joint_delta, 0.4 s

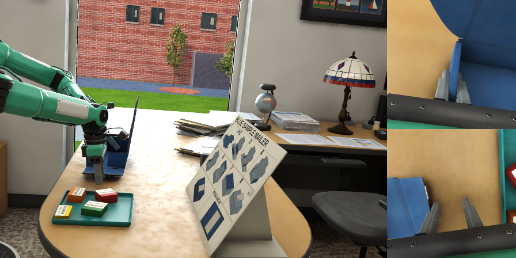R joints 82 51 -101 103 -104 68 -120, 590 -264 27, 13 4 -99, -8 -100 -5, 40. L joints 64 36 -88 107 23 -70 77, 641 109 27, 68 -6 -73, -9 -100 -1, 9. Torso joints 552. Base. Camera 628 -1559 502, 19 96 -22, 98 -17 9

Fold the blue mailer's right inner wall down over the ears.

R479510536497557433457500 L485497492486467520512497 T499 B500500500
